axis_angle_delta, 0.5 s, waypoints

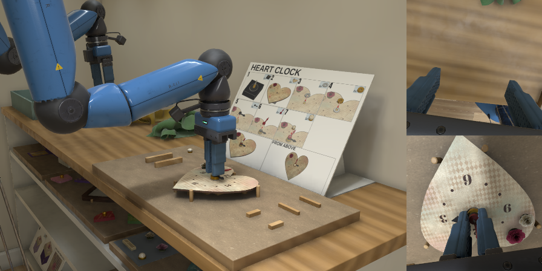R 423 -351 69, 0 0 -100, 35 94 0, 14. L 601 213 192, 7 -5 -100, -35 -94 3, 94. Base. Camera -329 -886 384, 77 58 -25, 60 -80 -1

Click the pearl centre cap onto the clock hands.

right position: 0.0 0.0 0.0; gripper: 2.8
left position: 0.0 0.0 0.0
base: 0.0 0.0 0.0
